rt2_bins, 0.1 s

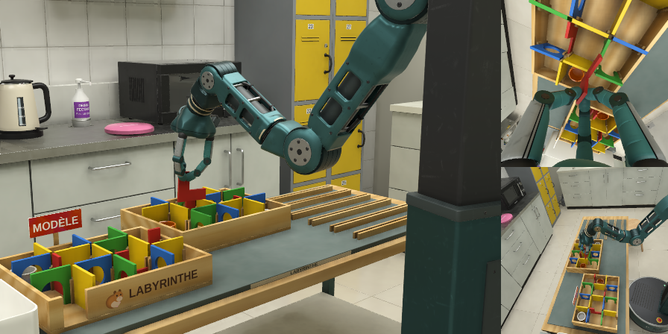R 546 239 171, 7 17 -98, -99 -12 -9, 2, tips 0 -13 151, 6 4 151, -6 4 151. Base. Camera -803 724 486, 88 -42 -20, -43 -90 0

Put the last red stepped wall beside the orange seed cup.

0 123 138 126 127 131 136 255 128 128 128 128 128 128 128 128 128 128 128 128
